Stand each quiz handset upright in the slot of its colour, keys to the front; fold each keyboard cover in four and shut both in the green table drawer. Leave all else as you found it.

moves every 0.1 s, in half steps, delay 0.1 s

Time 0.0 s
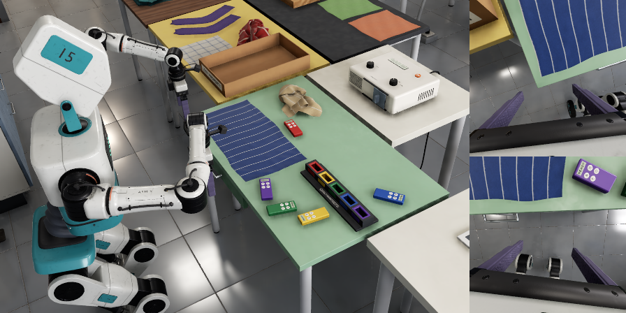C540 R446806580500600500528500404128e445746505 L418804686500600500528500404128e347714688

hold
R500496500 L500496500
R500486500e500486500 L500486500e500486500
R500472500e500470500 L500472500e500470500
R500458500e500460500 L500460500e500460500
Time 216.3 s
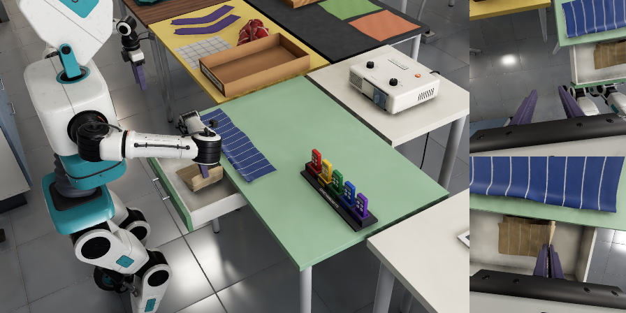C540 R443818600506600503545500411004e457726529 L378771695500600500545500411056e304710706

R531550453
R532550451
R531548453500500500522
R526538462
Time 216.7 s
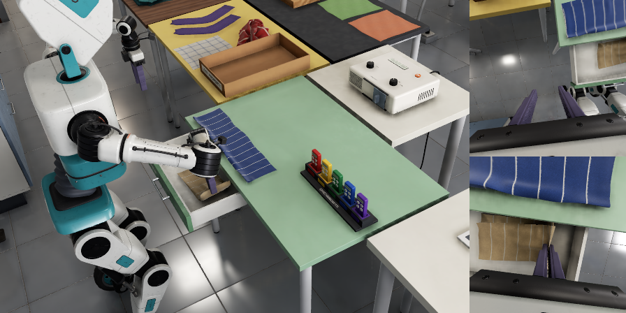C540 R450830589506600503545500411004e456730520 L378771695500600500545500411056e304710706

R518526473
R509514487
hold
hold
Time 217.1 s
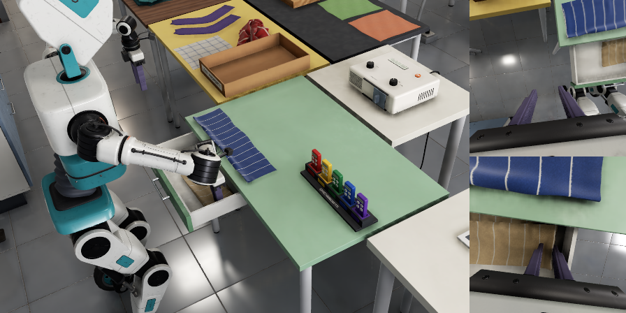C540 R454836583506600503545500411026e455731515 L378771695500600500545500411056e304710706

hold
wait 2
R500456500 L544516475
R500414500 L586532449e605522524
R502398501 L605538439
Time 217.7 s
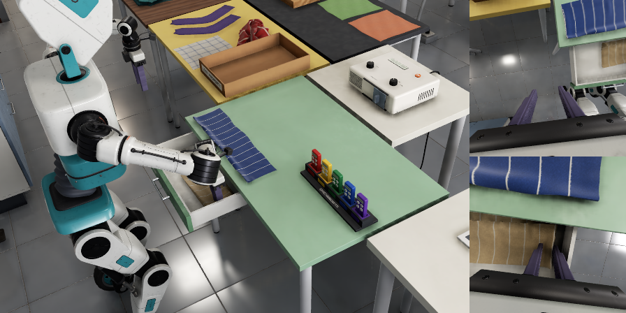C540 R453832583506600503545500411026e456730515 L381773693500600500545500411056e308711708

R501400498 L604536441
R503402486e504444475 L600538441
R503410468 L601538441
R508420439498500504500 L604538441
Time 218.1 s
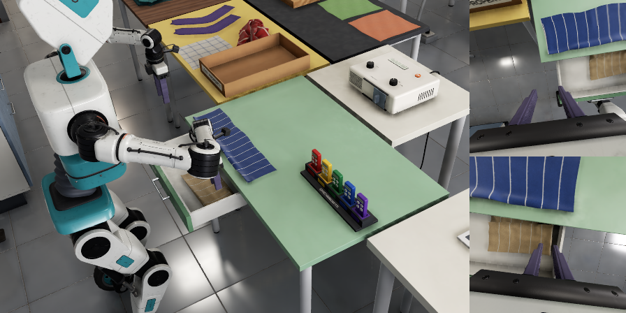C540 R454810582507600504545500411026e457718509 L404781680499600500545500411056e335717709

R512428414497500505500 L603538438
R515434400497500505500 L602536440e605522457
R514436397 L603536442e602516449
R513436395496500504500 L603536442e598516440
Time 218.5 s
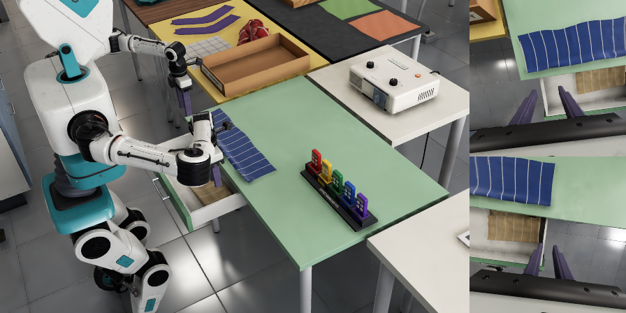C540 R456794565504600503545501410026e451709490 L426789666499600500545501411056e360723702

R514436393 L604538441e592518430
R516434394496500504500 L604538441e587516421
R513438399496500504500 L603538442e583514412
R511452420 L600536445e576512402
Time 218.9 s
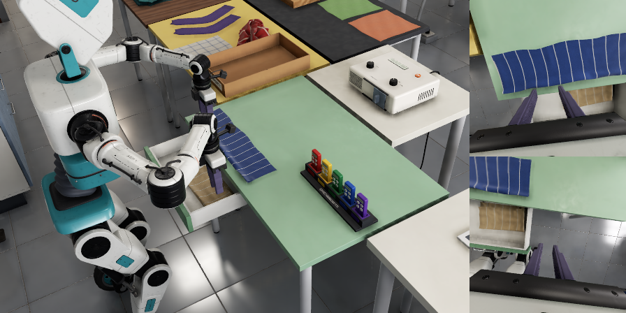C540 R459779542502600501545500410026e436706469 L448797653499600500545500411056e381727686

R508466444498500504500 L594534447e569506394
R505482469 L563522464
hold
L505500503
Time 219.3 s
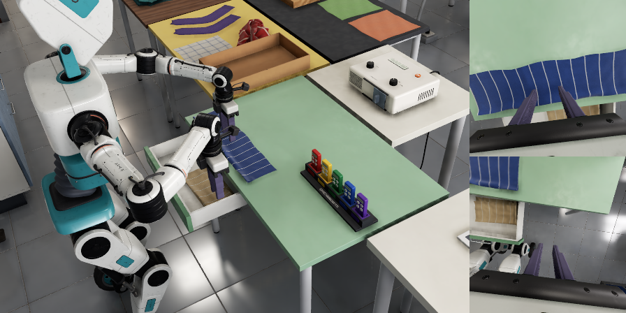C540 R461772529500600501545501411026e427706462 L466804642499600500545501410056e396728665

R500500500
L502504501
L502524501
L500546500
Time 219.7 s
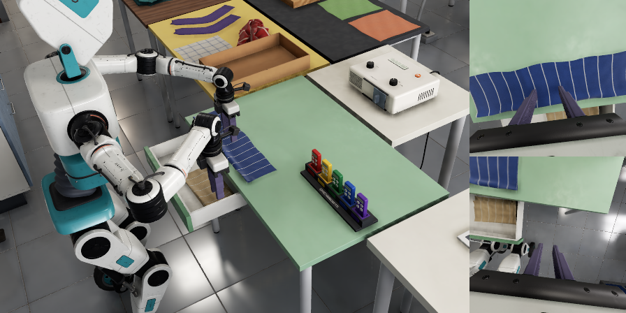C540 R461771529500600500545500411026e427706462 L467804642500600500545500411056e396728665

L498548499
L500532500
L499522502
L502518501
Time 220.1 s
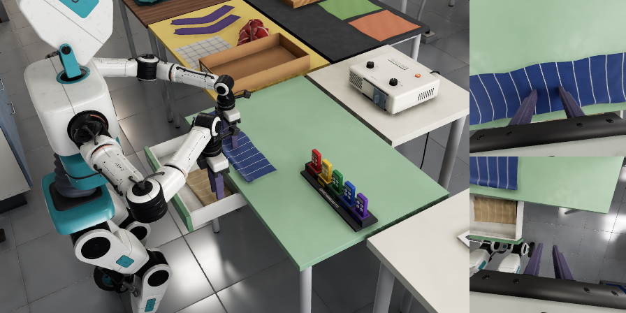C540 R461771529500600500545500410026e427706462 L467813642500600500545500411056e396732662

L500518500
L499518502500500500490
L497518501
L496518500500498500490
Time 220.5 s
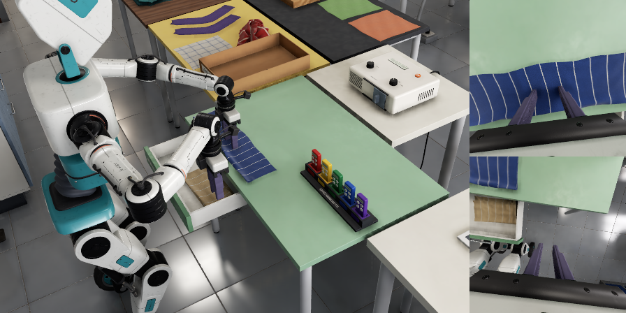C540 R460771529500600500545500411026e427706462 L467813642500600500545500411056e396732662

hold
L494518499499500502490
L492518498499500502490
L492518498499500502490
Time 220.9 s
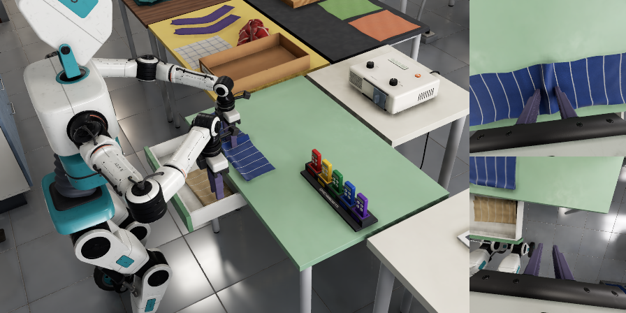C540 R460771529500600500545500410026e427706462 L467813642501600500545500411038e395733662

L490518497499500502490
L490518497499500502490
L490518497499500502490
L491518500499500502491
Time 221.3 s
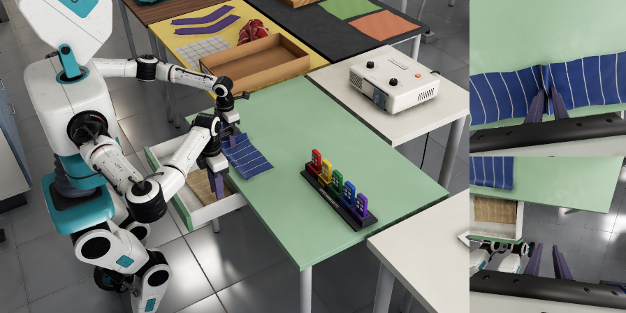C540 R461771529500600500545500410026e427706462 L466813642501600500545500411019e395733663

L489518499499500502491
L490518497499500502494
L488518496498500504494
L488518496498500504495
